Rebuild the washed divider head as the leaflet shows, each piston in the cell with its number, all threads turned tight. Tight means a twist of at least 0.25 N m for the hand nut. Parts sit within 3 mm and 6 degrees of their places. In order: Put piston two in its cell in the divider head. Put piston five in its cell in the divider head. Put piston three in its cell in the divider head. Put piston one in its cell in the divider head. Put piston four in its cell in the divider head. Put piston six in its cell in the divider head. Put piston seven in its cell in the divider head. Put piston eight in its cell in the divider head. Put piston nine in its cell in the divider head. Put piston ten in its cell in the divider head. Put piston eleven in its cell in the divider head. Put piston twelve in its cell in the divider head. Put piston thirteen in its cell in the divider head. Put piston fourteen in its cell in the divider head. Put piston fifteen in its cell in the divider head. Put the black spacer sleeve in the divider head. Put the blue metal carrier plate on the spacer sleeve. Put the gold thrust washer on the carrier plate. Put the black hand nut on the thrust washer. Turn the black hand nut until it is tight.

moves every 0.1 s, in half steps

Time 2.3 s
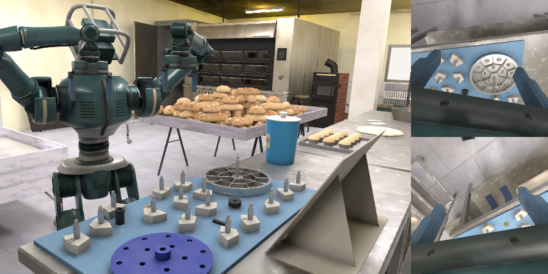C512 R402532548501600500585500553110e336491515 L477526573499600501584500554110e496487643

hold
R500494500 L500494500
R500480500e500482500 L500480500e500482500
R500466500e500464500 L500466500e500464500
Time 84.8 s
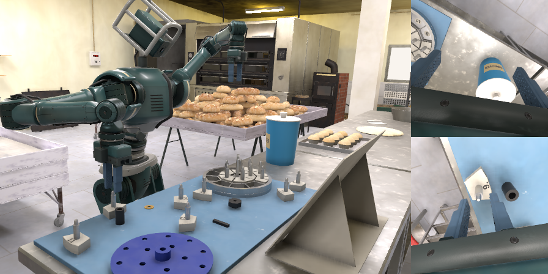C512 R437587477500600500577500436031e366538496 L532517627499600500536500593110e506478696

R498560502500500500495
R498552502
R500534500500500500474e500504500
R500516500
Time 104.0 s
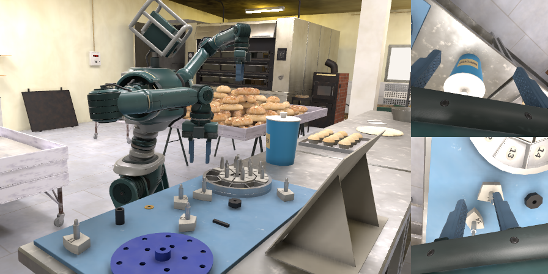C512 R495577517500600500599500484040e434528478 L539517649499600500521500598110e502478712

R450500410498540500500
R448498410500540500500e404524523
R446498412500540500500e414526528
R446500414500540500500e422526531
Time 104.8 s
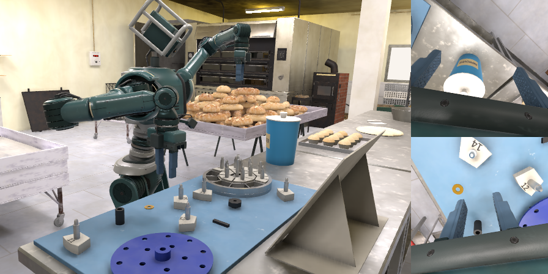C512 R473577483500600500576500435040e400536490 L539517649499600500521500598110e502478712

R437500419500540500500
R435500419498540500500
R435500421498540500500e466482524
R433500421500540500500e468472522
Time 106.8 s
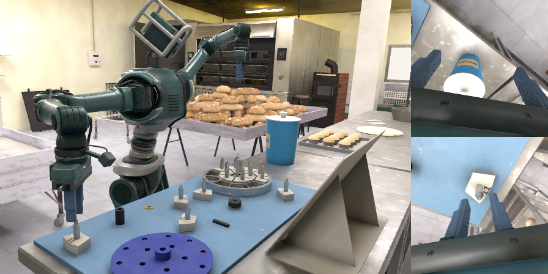C512 R427587432500600500500500400030e390533497 L539517649499600500521500598110e502478712

R504564500500500500496
R500556500e500516502
R500536500
R498518500
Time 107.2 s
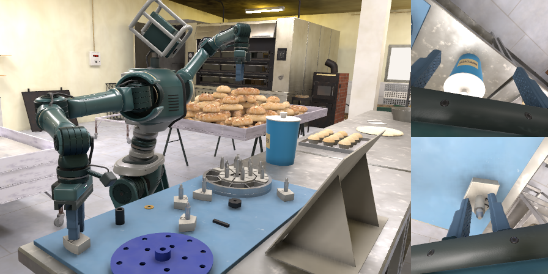C512 R428598433499600500500500400026e390536497 L539517649499600500521500598110e502478712

R500506500
hold
R500500500500500500474
hold
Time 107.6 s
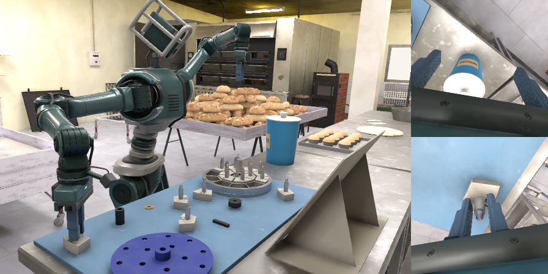C512 R428598433500600500500500400018e390536497 L539517649499600500521500598110e502478712

hold
hold
R500496500
R500482500
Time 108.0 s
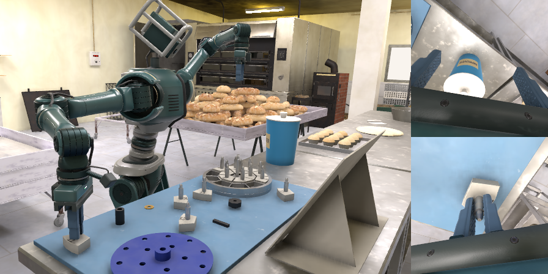C512 R428598433499600500500500400013e390536497 L539517649499600500521500598110e502478712

R502462500500502500500
R506432504500504500500
R515410513500508500500e500486498
R534408528500514500500e498490502
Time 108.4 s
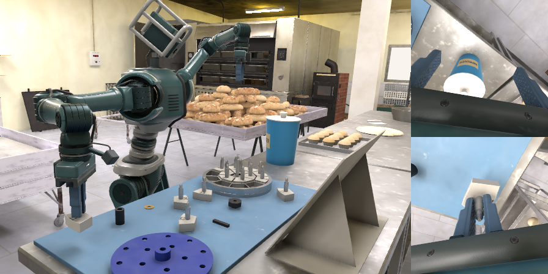C512 R430583434500600500495500400013e390533497 L539517649499600500521500598110e502478712

R553424542500522500500
R570450555500526500500e507480492
R582470564502526500500e509480491
R583490570502526500500e513486493
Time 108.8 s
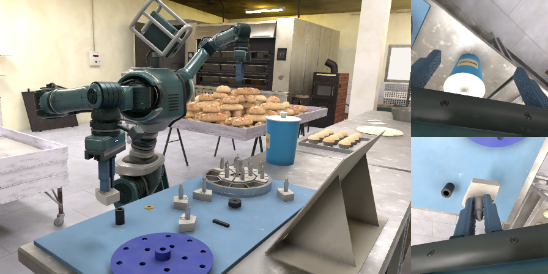C512 R445573446499600500478500403013e391530496 L539517649499600500521500598110e502478712

R585498574500526498500e517492487
R585500576500526498500e519500485
R581500576500526500500e523502482
R579500580502526500500e534502476
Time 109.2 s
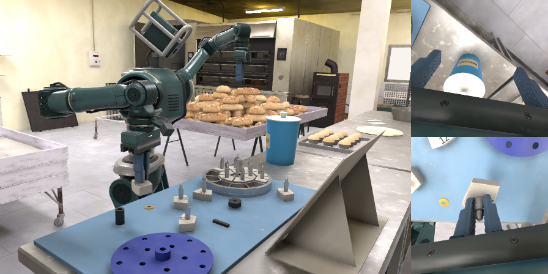C512 R462573461499600499460499408013e395529493 L539517649499600500521500598110e502478712

R575500581502526500500e536500476
R572500583500526498500e540502475
R570500585500526498500
R566500589502526500500
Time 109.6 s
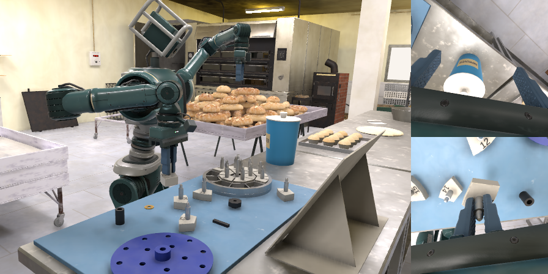C512 R477573479500600500444500417013e403529488 L539517649499600500521500598110e502478712

R564500593502526500500
R560500594500528500500
R556500594500528498500
R551500598502526498500
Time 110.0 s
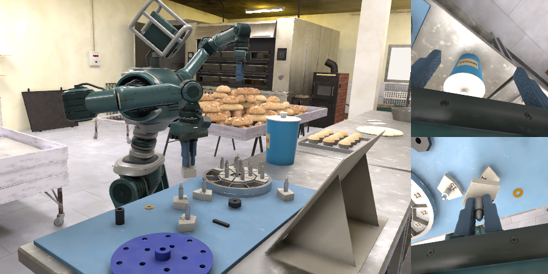C512 R490573498500600500429500430013e416528482 L539517649499600500521500598110e502478712

R549500600502526500500
R545500601500526500500
R541500603500526500500
R539498605502526500500e605494495 Le500500500
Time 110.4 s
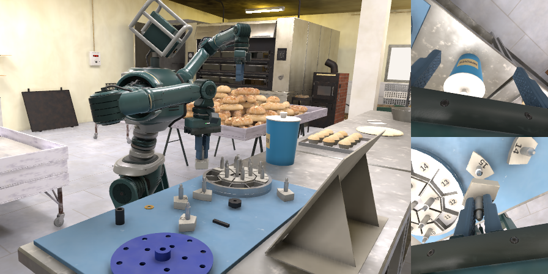C512 R498573516500600499419499442013e436529478 L539517649499600500521500598110e502478712

R537498605502528500500
R535500605500528500500
R531506604500526500500
R529516602500524500500
